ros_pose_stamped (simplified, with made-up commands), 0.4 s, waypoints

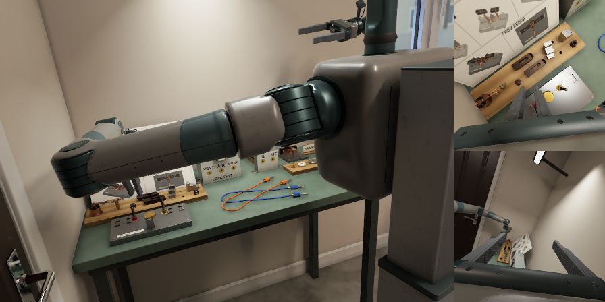R 549 -245 562, 34 94 -7, 91 -30 28, 128. L 630 496 97, 21 -17 -96, -62 -78 0, 22. Base. Camera -408 618 546, 85 -41 -32, -46 -88 -10
right_pose: {position: {x: 0.5493, y: -0.2449, z: 0.5621}, orientation: {x: -0.533, y: -0.502, z: -0.607, w: 0.310}}
right_gripper: {position: 0.1280}
left_pose: {position: {x: 0.6302, y: 0.4956, z: 0.0966}, orientation: {x: 0.935, y: -0.327, z: 0.129, w: 0.044}}
left_gripper: {position: 0.0223}
base: {forward: 0.0000, left: 0.0000, turn_left: 0.000}

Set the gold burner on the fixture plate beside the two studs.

right_pose: {position: {x: 0.5496, y: -0.2451, z: 0.5619}, orientation: {x: -0.532, y: -0.502, z: -0.607, w: 0.310}}
left_pose: {position: {x: 0.6704, y: 0.5419, z: 0.0979}, orientation: {x: 0.971, y: 0.108, z: 0.213, w: -0.026}}
base: {forward: 0.0001, left: 0.0000, turn_left: 0.000}
